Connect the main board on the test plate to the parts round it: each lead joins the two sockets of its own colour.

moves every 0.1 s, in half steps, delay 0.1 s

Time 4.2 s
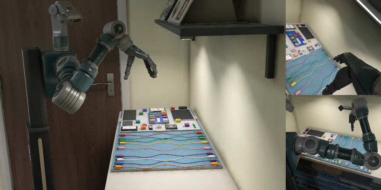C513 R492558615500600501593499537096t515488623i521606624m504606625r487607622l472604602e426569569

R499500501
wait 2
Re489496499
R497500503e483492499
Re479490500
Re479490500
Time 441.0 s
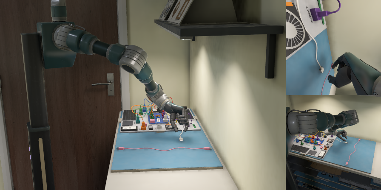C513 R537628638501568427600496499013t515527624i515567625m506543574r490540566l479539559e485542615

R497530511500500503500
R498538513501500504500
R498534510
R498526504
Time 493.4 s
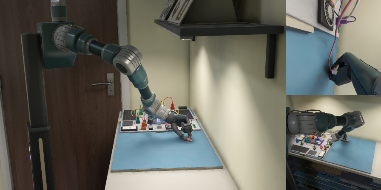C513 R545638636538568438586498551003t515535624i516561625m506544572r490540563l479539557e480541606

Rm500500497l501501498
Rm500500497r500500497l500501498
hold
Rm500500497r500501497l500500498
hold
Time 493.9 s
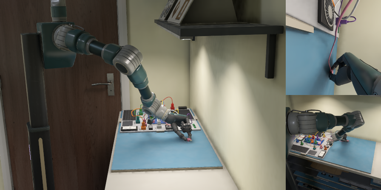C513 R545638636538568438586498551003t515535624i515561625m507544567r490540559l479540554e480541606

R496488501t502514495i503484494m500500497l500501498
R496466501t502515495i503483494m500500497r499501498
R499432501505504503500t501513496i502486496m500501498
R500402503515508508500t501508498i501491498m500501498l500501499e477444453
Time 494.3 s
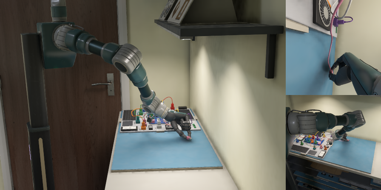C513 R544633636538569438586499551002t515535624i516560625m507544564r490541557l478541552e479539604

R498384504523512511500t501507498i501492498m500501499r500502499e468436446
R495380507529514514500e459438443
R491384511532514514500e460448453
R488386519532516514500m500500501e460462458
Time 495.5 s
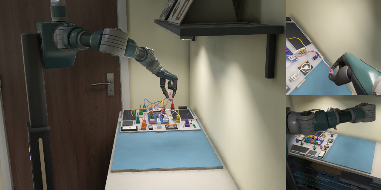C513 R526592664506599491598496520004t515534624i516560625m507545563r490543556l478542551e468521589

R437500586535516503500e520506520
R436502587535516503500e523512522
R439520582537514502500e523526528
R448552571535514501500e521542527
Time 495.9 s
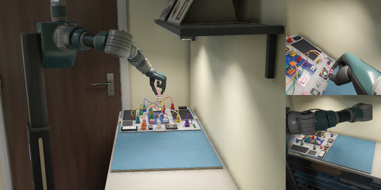C513 R513592683504599516600495508004t515534624i516560625m507545563r490543557l478542551e473523593

R459578550531512502500t501508498i501492498e516548524
R473590530525510501500e507552520
R484588515517508498500e502552514
R490576507509504498500e502542514
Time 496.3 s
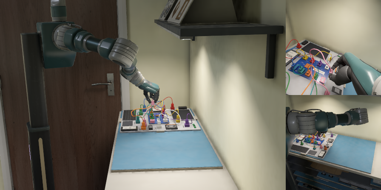C513 R506608693505593536600495498004t515534624i515561625m507545563r490543557l478542551e477532599

R494556505t501507498r500500499e504528513
R497540503e502518509
R496526501
hold
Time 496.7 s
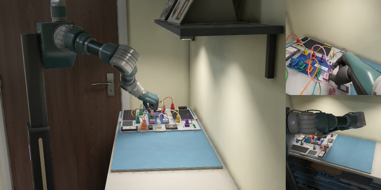C513 R506619693506592538600494497004t515534624i515561625m507545563r490543556l478542551e478540602

hold
hold
hold
R500500508
R499502514
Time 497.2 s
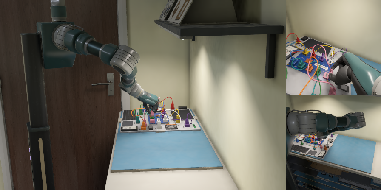C513 R506620693506592538600494497004t515534624i515561625m507545563r490543556l478542551e477540602

R499506520500498500500
R497508521503498500500
R496512517503498500500
R497514511
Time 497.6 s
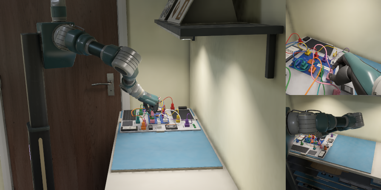C513 R506622697506592539600495498004t515534624i515561625m507545563r490543556l478542551e479542605

R498512507500498500500
R498510504
R499506501
R499504501
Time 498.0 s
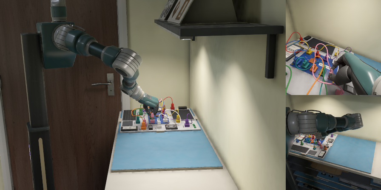C513 R506624698505592539600495499004t515534624i515561625m507545563r490543556l478542551e479544606

R496502501
hold
R496502501
R497502500499500499500
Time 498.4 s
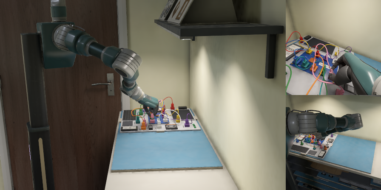C513 R506625698505592539600495499004t515534624i515561625m507545563r490543556l478542551e479544607

R497502500489498499500
R499500499479496500500e517488522
R499500499473494500500
R499500496472494498500
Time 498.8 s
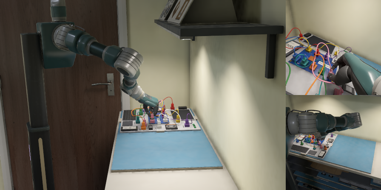C513 R506625698505595530600495502004t515534624i515560625m507545563r490543556l478542551e481544609

R497502494472496498500
R497500494473496497500t500509497i502491497
R497500497483496499500t500511497i502489496
Rt499509498i501491497
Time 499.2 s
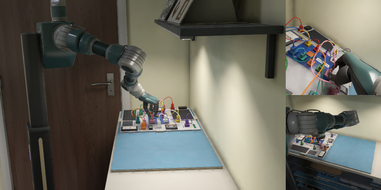C513 R506626696505599512600494506004t516534624i516560625m507545563r490543556l478542551e485542614

R499500501499500499500t499507498i501493498
hold
hold
Rt500509497i501491497
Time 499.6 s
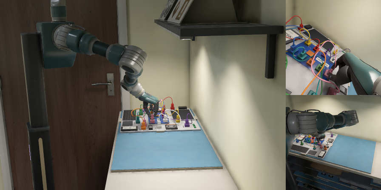C513 R506626696505599511600494507004t515534624i516560625m507545563r490543556l478542551e485542615

Rt500508498i501492498
R497500503496506498500t501513496i502487496r500500501
R497500503493512498500t501516495i502485495
R497502503493510498500t501517494i502484494r499500500e509502519
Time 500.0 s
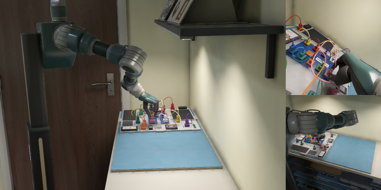C513 R506626696506599509600494504003t515534624i516560625m507545563r490543556l478542551e486542616

R497504503t501516495i502485494
R497508500499502499500t502518494i503482493
R496512498500500497500t502522492i504479491
R497516500t503526489i505476489
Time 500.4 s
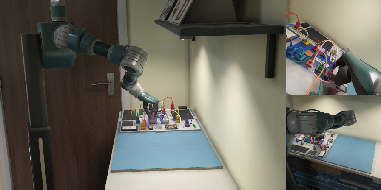C513 R506626696507600507600493501003t515534624i516559625m507545563r489543556l478542551e487543619

R497516500499500499500t503529487i505473487m500500499
R496516498499500493500t504531486i506470485
R495516497499500487500t505533484i507469484
R497514497499500501500
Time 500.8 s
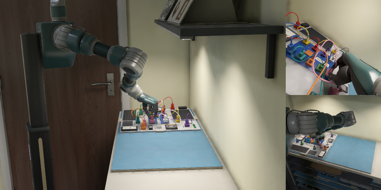C513 R506628696511599507599489501002t515535624i516559625m507545562r489543556l478542551e486545620

R504512499498500518500i506468484
R503512500498500510500
R496512501499500487500e500512508
R496514501499500493500e501506507
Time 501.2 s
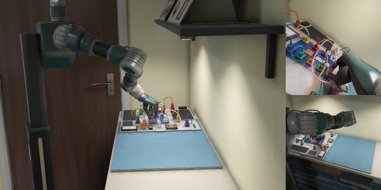C513 R506628696508599507600492501002t515535624i516559625m507545562r489543556l478542551e486544619

R503514500499500514500
R503514497500500508500
R496514496501500489500
hold
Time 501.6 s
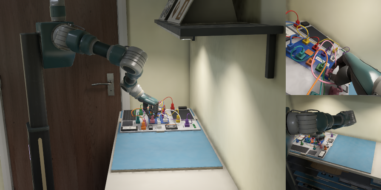C513 R506628696508599507600492501002t515535624i516559625m507545562r489543556l478542551e487544620

R497516500499500501500
R500516500498500507500
hold
hold
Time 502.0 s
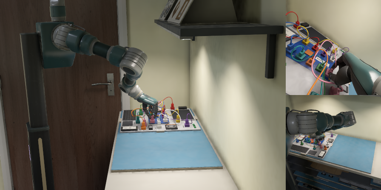C513 R506628696509599507600491500002t515535624i516559625m507545562r489543556l478542551e486545620

R500506500t504531486i505470485
R500496500500500500500t502523491i503477490r500501499
R499494501t502517495i502483494
R499492501t501513496i500487495
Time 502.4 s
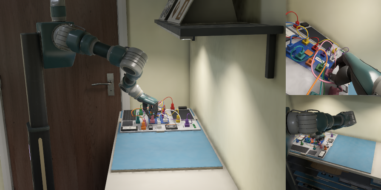C513 R506628696509599507600491500003t516534624i520559626m507545562r489543556l478542551e486545619

R498492504t499511497i497491497
Rt500509498i500492498
Rt501508498i501494498m500500501r500499501
Rt501507498i501495498m500499502r500499502l501499501
Rt500505499i500496499m500500502
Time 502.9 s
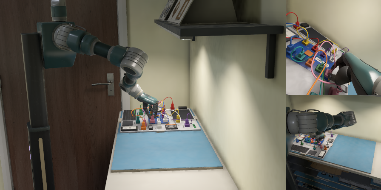C513 R506627696509599507600491500004t515533625i516560626m507545563r490543556l478542551e486544619

Rt500502500i500499500m499500500r500501500l500500501
Rt499500500i500500501m500501498r500501498l500501499
Rt500499500i500501500
Rt500499499i500502499
Rt500498499i499503499
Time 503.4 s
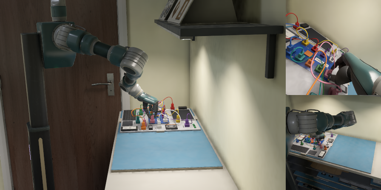C513 R506626696509599507600491500007t515531625i516561626m507545562r490543556l478542551e486544619

Rt500495500i499506500m500500502r500499501l500499501
Rt500496500m500499503r500499502
Rm500498507r500498506l501498505
Rm499499508r500499504l501499504
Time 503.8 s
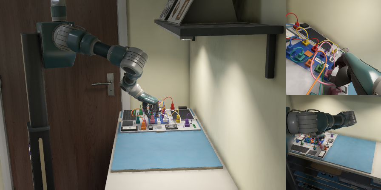C513 R506627696509599507600491500013t515527625i515566626m507545564r490542557l478541551e486544619

Rm499499506r500499507l501499506
R496498501m499501504r500499505
R496492501t500499500i500501500m500500502l500499504
R499472501t500493500i500506500m500500502e503482495
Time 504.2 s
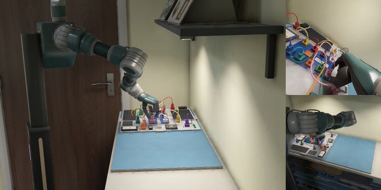C513 R506627696509599507600491500014t515527625i515567626m506543571r490541564l479540558e486544619

R499450501501500501500m500500502e504468486
R499422501503500503500m500500502e501454475
R499400499504500507500e496446466
R499388499505500509500e492440461
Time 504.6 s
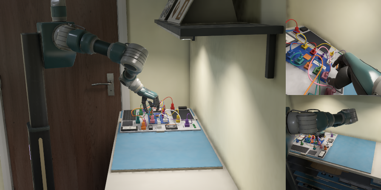C513 R506617696508599508600492500023t515520625i515573626m506544574r490540566l478539560e487539616

R496390496505500509500e488442460
R493396493505498506500e484446461
R489410488505498506500
R480448475503500506500
